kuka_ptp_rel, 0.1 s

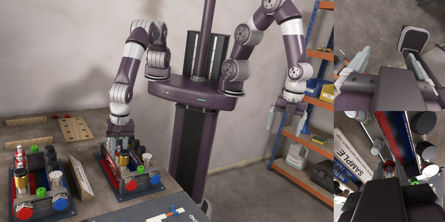R joints -7 40 36 65 0 39 152, 522 -129 108, 1 0 -100, -58 81 0, 29. L joints 52 10 17 124 0 28 -52, 241 417 226, 0 0 -100, 0 -100 0, 94. Torso joints 767. Base. Camera 1235 276 600, -88 -29 -36, -35 93 10

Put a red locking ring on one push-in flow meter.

R: PTP_REL {A1 -0.10, A2 0.07, A3 -0.02, A4 -0.04, A5 -0.01, A6 0.03, A7 0.14}
R: GRIP(40.0)
